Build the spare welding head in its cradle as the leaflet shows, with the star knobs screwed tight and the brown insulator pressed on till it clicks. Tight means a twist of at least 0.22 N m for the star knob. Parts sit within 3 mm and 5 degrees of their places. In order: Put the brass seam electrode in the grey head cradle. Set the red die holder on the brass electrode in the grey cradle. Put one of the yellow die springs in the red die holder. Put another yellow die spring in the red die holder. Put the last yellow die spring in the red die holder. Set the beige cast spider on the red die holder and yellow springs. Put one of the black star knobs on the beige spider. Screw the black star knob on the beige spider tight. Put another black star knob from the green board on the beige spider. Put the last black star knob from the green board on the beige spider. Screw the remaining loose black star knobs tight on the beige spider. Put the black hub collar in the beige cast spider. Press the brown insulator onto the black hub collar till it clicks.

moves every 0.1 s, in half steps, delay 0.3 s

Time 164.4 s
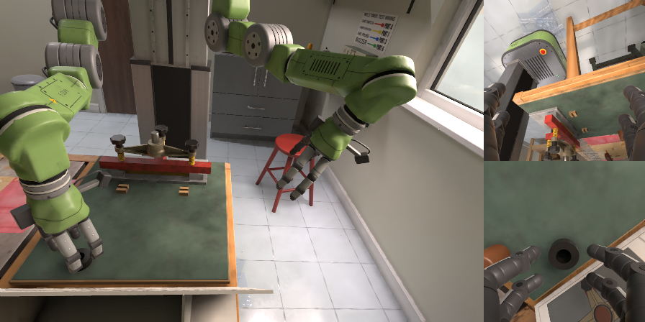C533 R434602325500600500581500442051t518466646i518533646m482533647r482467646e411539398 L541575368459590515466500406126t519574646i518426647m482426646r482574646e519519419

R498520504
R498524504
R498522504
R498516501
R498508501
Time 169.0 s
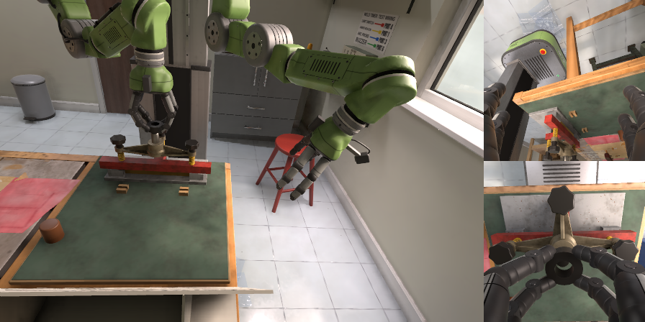C533 R453570397500600500600500507017t519483645i518516645m482516645r482484645e396533442 L541575368459590515466500406126t519574646i518426647m482426646r482574646e519519419

R495502496i502483493m502482492r502516494
R496504498i502483493m502482492r502516493
R497508502i502483493m502482492r502516493
R497508502i502483493m502482492r502516494
R498508501i502483493m502482492r502516494
R498506501500500500500i502483493m502482492r502516494
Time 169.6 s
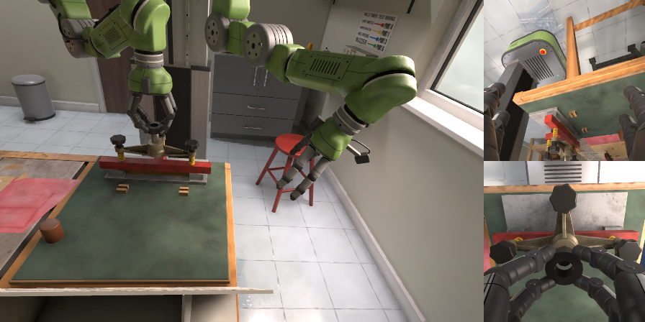C533 R453571396499600501600501507017t519483645i518516645m482516645r482484645e397533441 L541575368459590515466500406126t519574646i518426647m482426646r482574646e519519419

R498506501i502483493m502482492r502516494
Ri502483493m502482492r502516494
Ri502483493m502482492r502516493
Ri502483493m502482492r502516493
Ri502483493m502482492r502516493
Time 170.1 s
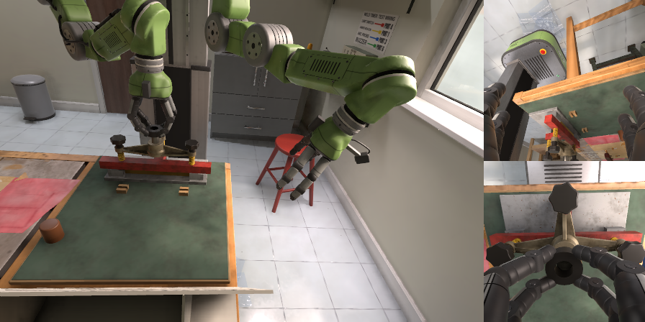C533 R453573396499600501600501508017t519483645i518516645m482516645r482484645e397534442 L541575368459590515466500406126t519574646i518426647m482426646r482574646e519519419

Ri502483493m502482492r502516494
Ri502483493m502482492r502516494
Ri502483493m502482492r502516494
Ri502483493m502482492r502516494
Ri502483493m502482492r502516494
Ri502483493m502482492r502516494
Ri502483493m502482492r502516493
Ri502483493m502482492r502516494
Ri502483493m502482492r502516494
Ri502483493m502482492r502516494
Ri502483493m502482492r502516494
R498506501i502483493m502482492r502516494
R500516503i502483493m502482492r502516494
R500520503i502483493m502482492r502516494
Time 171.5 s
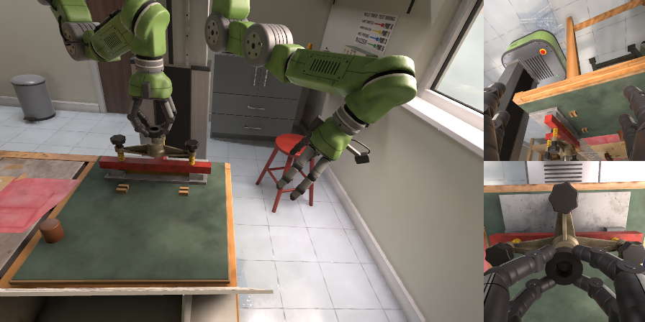C533 R453573396499600501600501507017t519483645i518516645m482516645r482484645e397534442 L541575368459590515466500406126t519574646i518426647m482426646r482574646e519519419

R498520501i502484493m502482492r502516494
R497516502i502484493m502482492r503516494
R500510503i503484493m503482492r503516494
R500506503i503484494m503482493r503516494
Rt499511495i502486495m502485494r502514495
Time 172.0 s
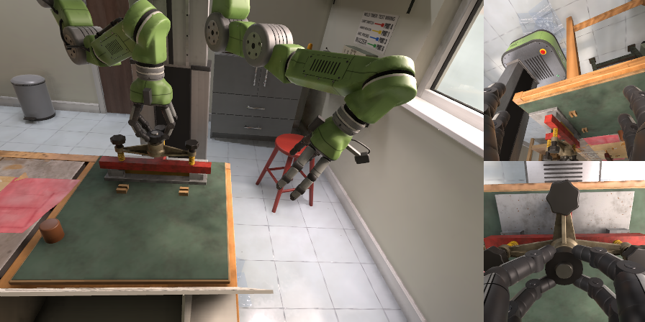C533 R453577396499600501600501507017t519483645i518516645m482516645r482484645e396537442 L541575368459590515466500406126t519574646i518426647m482426646r482574646e519519419

Rt499505498i501494498m501494498r501506498
Rt500499500i500501500m500501500r500499500
R497498502t500499500
Rt500498500i500501500m500501500r500498500
Rt500498500i500502500m500502500r500498500
Rt500496500i500504500m500505500r500496500
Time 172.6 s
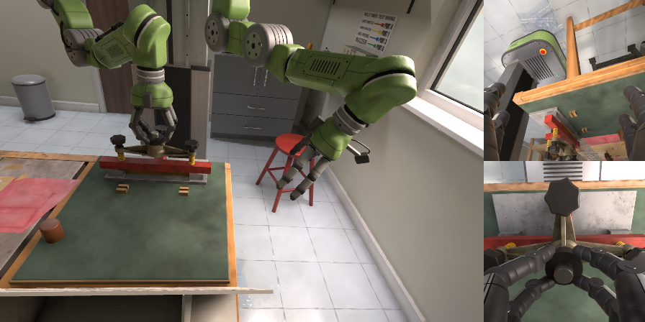C533 R453579396499600501600501507018t519483645i518517645m482517645r482483645e396538442 L541575368459590515466500406126t519574646i518426647m482426646r482574646e519519419

Rt499489501i500512501m500513501r500488501
Rt499487501i500515501m500516501r500484501
Ri500511501m500511501r500489501
Rt500495500m500505500
hold
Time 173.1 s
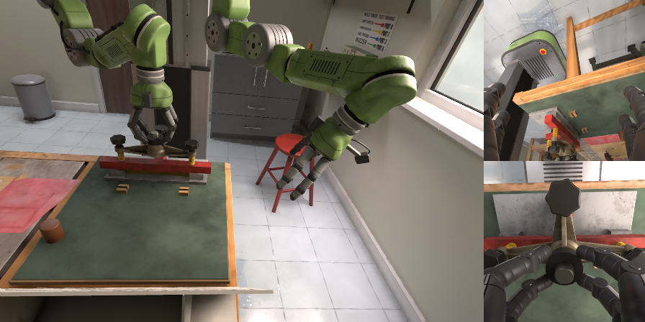C533 R453579396499600501600501507030t519476646i518523646m482523646r482477646e396538442 L541575368459590515466500406126t519574646i518426647m482426646r482574646e519519419

hold
hold
R498486501
R497466500
R494442495
R486432483t500501500i500498500m500498500r500501500
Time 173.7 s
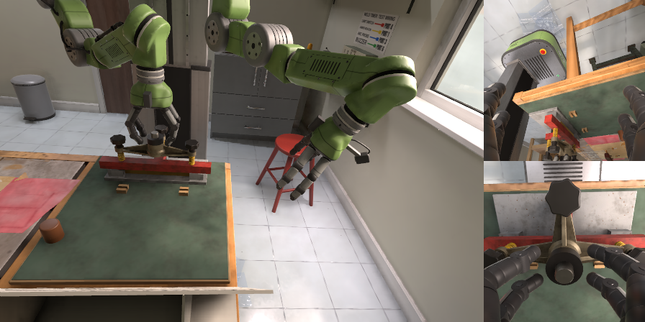C533 R453579396499600501600501507051t518466646i518534647m482534647r482466646e396538442 L541575368459590515466500406126t519574646i518426647m482426646r482574646e519519419

R467464455i500499500m500499500
R448508427
R440534417
R439548416i500499500m500499500r500501500
R440552417
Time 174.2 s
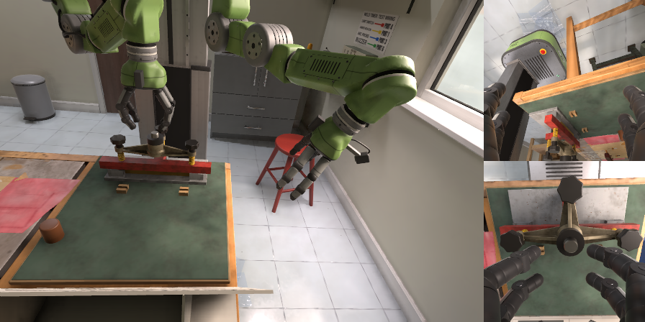C533 R449567391499600501600501507050t518467646i518533647m482533647r482467646e398529441 L541575368459590515466500406126t519574646i518426647m482426646r482574646e519519419

R442552419497500500500
R442552419t500504499i500494499m500494499r500506499
R442552419t500500501i500499500m500499500r500501500
R442552416t500504499i500495499m500495499r500505499
R443550417t500500501i500502500m500501500r500499500
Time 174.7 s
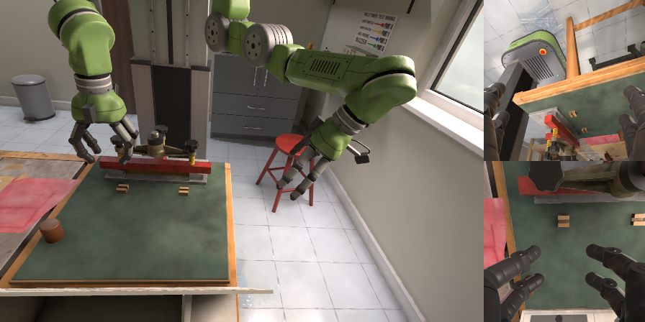C533 R434579367500600502600500507049t518467646i518532647m482533647r482467647e401536433 L541575368459590515466500406126t519574646i518426647m482426646r482574646e519519419

R445546423
R453542433494500499500
R468534456
R484526479r500499501
R495514494
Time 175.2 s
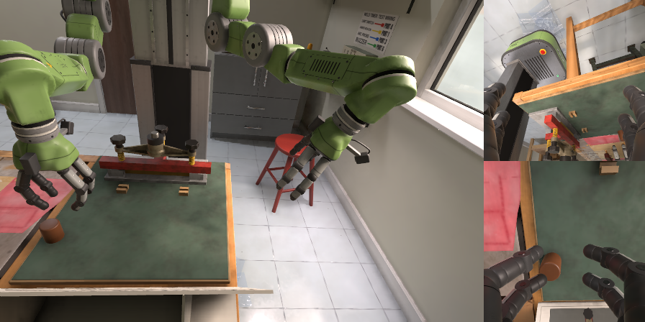C533 R418593345500600502600500507044t518469647i518530646m482530646r482470646e403541418 L541575367459590515466500406126t519574646i518426647m482426646r482574646e519519419

hold
hold
hold
R498504501
R500510503
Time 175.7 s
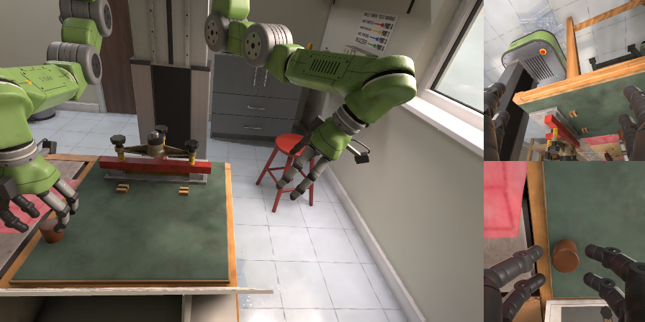C533 R414599338500600500600500507046t518469647i518531646m482530646r482469647e402543414 L541575368459590515466500406126t519574646i518426647m482426646r482574646e519519419

R501516502
R501522502
R500522503
R500516503
hold
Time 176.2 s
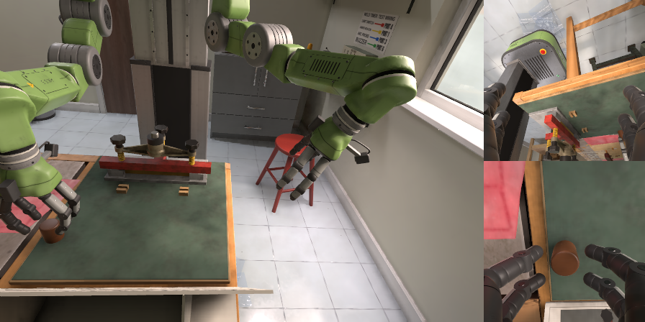C533 R414601338500600500600500507046t518469647i518531646m482530646r482469647e402543414 L541575368459590515466500406126t519574646i518426647m482426646r482574646e519519419

hold
R500500503t500504500i500498501m500498501r500503500
Rt500510500i500492501m500492501r500509500
R498500501t500513499i500488500m500488500r500513499
R498500501t500514500i500487500m500487500r500513500
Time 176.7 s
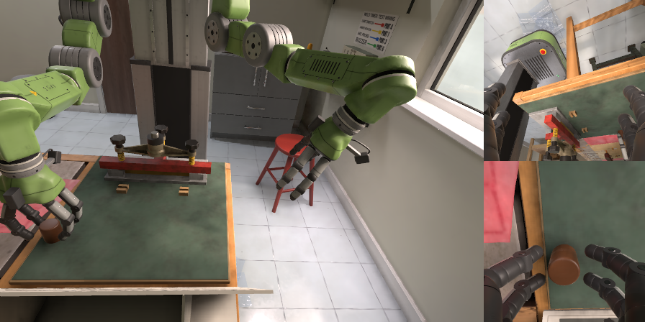C533 R414605338500600500600500507046t518469647i518531646m482530646r482469647e402545415 L541575368459590515466500406126t519574646i518426647m482426646r482574646e519519419

Rt500509500i500487500m500487500r500513500
Rt500505500i500495500m500495500r500505500
Rt500501500i500494500m500500499r500505500
Rt500510496i500487495m500487495r500512495
Rt500518492i500477489m500475489r500523489
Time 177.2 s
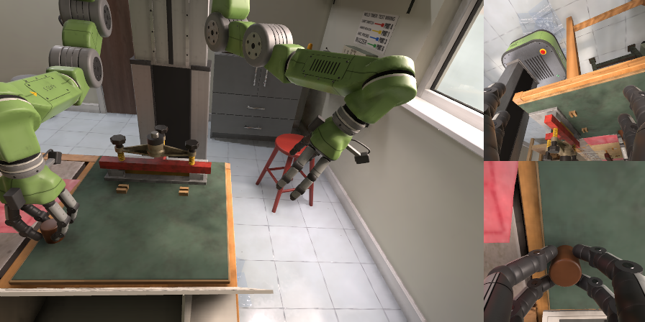C533 R414605338500600500600500507015t519485647i518516647m482516647r482485647e402545415 L541575368459590515466500406126t519574646i518426647m482426646r482574646e519519419

Rt500520490i500474486m500472486r500525486
Rt499516492i500478489m500477489r500522489
Rt499514493i500480490m500480490r500520490
Rt499513494i500481491m500481491r500519491
R500498503r500518491
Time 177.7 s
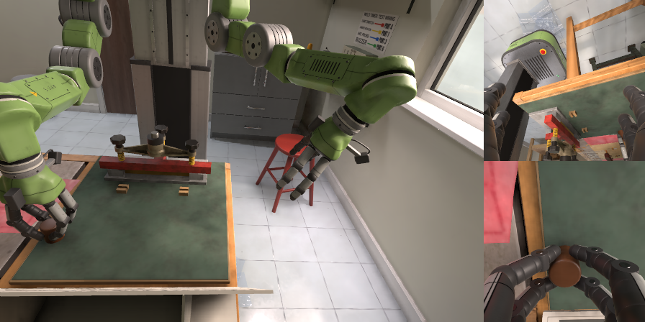C533 R414605338500600500600500507008t519489646i518513646m482513646r482488646e402545415 L541575368459590515466500406126t519574646i518426647m482426646r482574646e519519419

R506490511
R513480523t499512494
R525466542
R538454559m500482492r500518492
R547444570
R549440576t499513494m500481491r500519491
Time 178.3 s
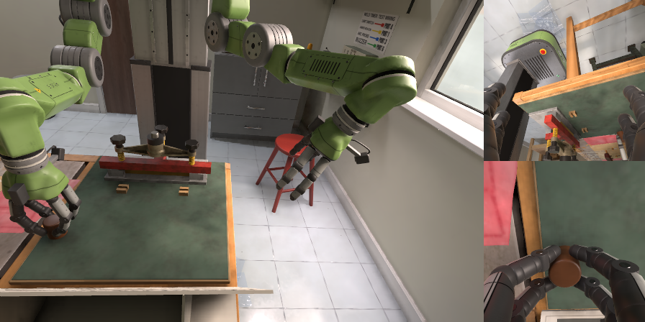C533 R416603341500600500600500507008t519489646i518513646m482513646r482488646e402545417 L541575367459590515466500406126t519574646i518426647m482426646r482574646e519519419

R551438579
R553438578
R553436578
R551436579
R551436579
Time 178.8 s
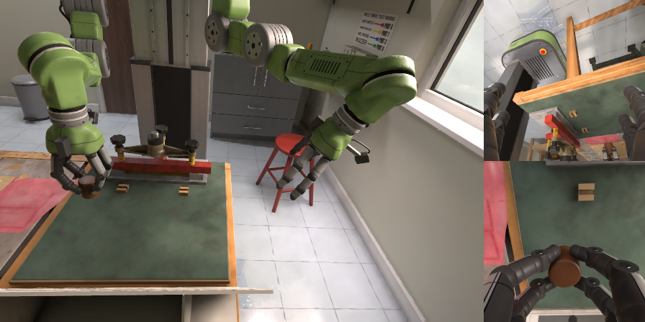C533 R428588359500600499600500507008t519489646i518513646m482513646r482488646e402542431 L541575368459590515466500406126t519574646i518426647m482426646r482574646e519519419

R551438579
R553438581504500499500
R550444577
R546466568
R536492556t499513494i501480490m501481491
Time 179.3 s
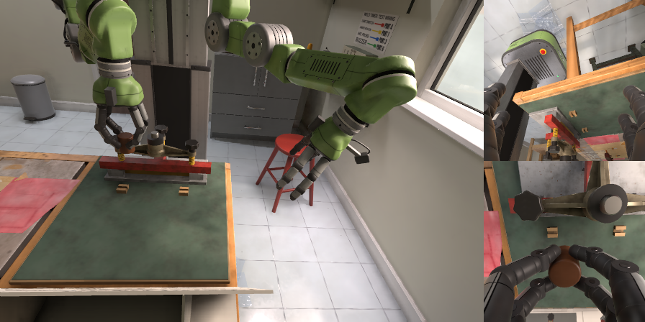C533 R443571381500600499600501507008t519489646i518513646m482512646r482488646e399534439 L541575368459590515466500406126t519574646i518426647m482426646r482574646e519519419

R520512532
R506524511
R500518503i501481490m501481491r501520490
hold
hold
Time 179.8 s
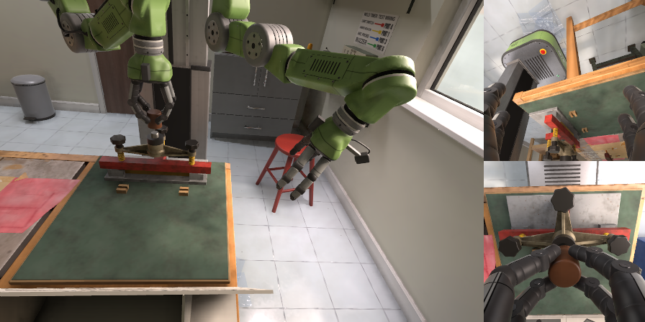C533 R454564396499600500600501507007t519489646i518513646m482512646r482488646e397529441 L541575368459590515466500406126t519574646i518426647m482426646r482574646e519519419

hold
R494500499t499514494i501480490m501480491r501520490
R490502497
R494504499
R497504502
